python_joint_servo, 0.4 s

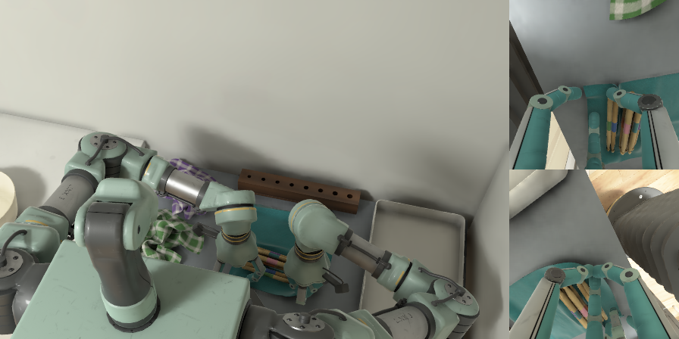R joints 49 43 -66 126 112 -128 1, 353 -193 35, -8 0 -100, -49 87 4, 0, tips 0 -7 143, 4 1 141, -5 4 143. L joints 75 8 -100 105 -138 99 90, 378 -40 22, 0 0 -100, 94 35 0, 44, tips 0 30 146, 26 -15 146, -26 -15 147. Torso joints 386. Camera -302 -239 1205, 63 15 -76, 24 -97 0
right.servo_j([0.855, 0.758, -1.156, 2.197, 1.963, -2.237, 0.019])
right.gripper.move(0.000)
right.move_thumb(0.000, -0.007, 0.143)
right.move_index(0.004, 0.001, 0.141)
right.move_middle(-0.005, 0.004, 0.143)
left.servo_j([1.300, 0.137, -1.750, 1.827, -2.416, 1.720, 1.566])
left.gripper.move(0.044)
left.move_thumb(0.000, 0.030, 0.146)
left.move_index(0.026, -0.015, 0.146)
left.move_middle(-0.026, -0.015, 0.147)
torso.move(0.386)

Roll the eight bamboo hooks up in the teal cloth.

right.gripper.move(0.016)
right.move_thumb(0.000, 0.010, 0.132)
right.move_index(-0.016, -0.010, 0.125)
right.move_middle(0.017, -0.009, 0.123)
left.servo_j([1.290, 0.136, -1.756, 1.818, -2.422, 1.711, 1.564])
